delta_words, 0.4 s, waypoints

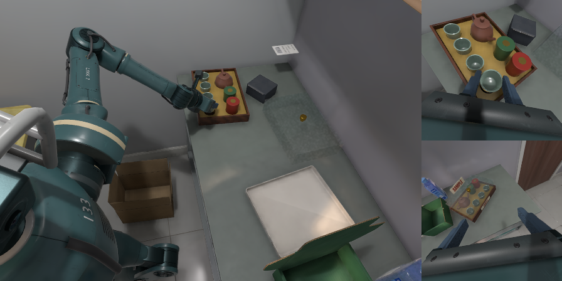R 106 546 -247, 77 63 -3, -4 -1 -100, 110. L 14 744 761, 44 68 58, 79 0 -61, 45. Base. Camera 1479, 2 79 61, 100 -2 0

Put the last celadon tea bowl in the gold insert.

R right 0 L right 1 down 25 tipaway 0 close 5 B500500500
